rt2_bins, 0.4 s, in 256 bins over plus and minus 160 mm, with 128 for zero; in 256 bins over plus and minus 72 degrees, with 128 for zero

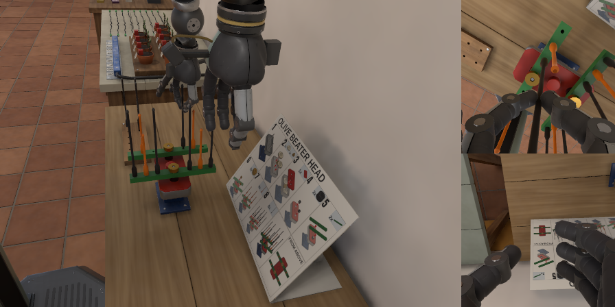R 505 -357 477, -1 1 -100, 0 100 1, 34, tips 0 -26 145, 23 25 147, 0 26 147, -23 25 147. L 513 59 294, -4 8 -100, 42 -90 -9, 1, tips 0 11 145, 23 -86 142, 0 -8 147, -23 -84 143. Base. Camera 356 -762 746, 29 76 -59, 95 -30 8

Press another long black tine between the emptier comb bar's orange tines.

0 128 128 128 128 128 128 186 128 128 128 128 128 128 128 128 128 128 128 128 128 128 124 128 128 128 255 128 128 128 128 128 128 128 128 128 128 128 128 128 128 128
